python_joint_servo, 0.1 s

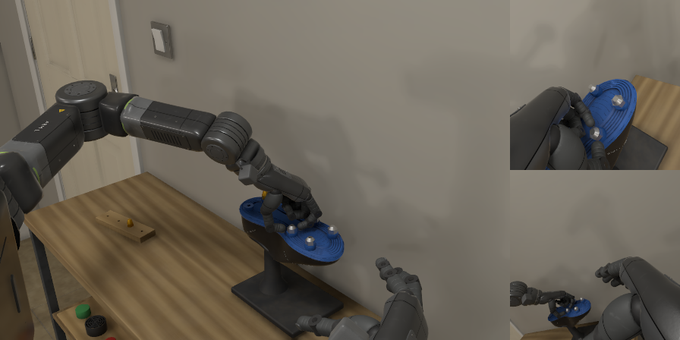R joints 38 38 -15 108 -77 53 -146, 463 -99 356, -21 95 -22, 93 27 25, 96, tips 15 -12 123, 21 106 124, 4 106 125, -13 107 122, -28 104 102. L joints 108 64 -107 108 70 -58 47, 514 298 203, 0 0 -100, -100 8 0, 11, tips 17 -28 106, 17 -65 108, 6 -44 73, -10 -42 63, -21 -38 57. Torso joints 301. Base. Camera 246 -622 785, 20 88 -43, 97 -24 -6
right.servo_j([0.664, 0.662, -0.255, 1.893, -1.336, 0.923, -2.550])
right.gripper.move(0.096)
right.move_thumb(0.015, -0.012, 0.123)
right.move_index(0.021, 0.106, 0.124)
right.move_middle(0.004, 0.106, 0.125)
right.move_ring(-0.013, 0.107, 0.122)
right.move_little(-0.028, 0.104, 0.102)
left.servo_j([1.885, 1.121, -1.862, 1.886, 1.220, -1.012, 0.815])
left.gripper.move(0.011)
left.move_thumb(0.017, -0.028, 0.106)
left.move_index(0.017, -0.065, 0.108)
left.move_middle(0.006, -0.044, 0.073)
left.move_ring(-0.010, -0.042, 0.063)
left.move_little(-0.021, -0.038, 0.057)
torso.move(0.301)
base.move(0.000, 0.000, 0.000)

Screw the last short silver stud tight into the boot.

left.servo_j([1.881, 1.078, -1.858, 1.916, 1.101, -1.148, 1.106])
left.move_middle(0.006, -0.044, 0.074)
left.move_ring(-0.010, -0.042, 0.064)
left.move_little(-0.021, -0.038, 0.058)
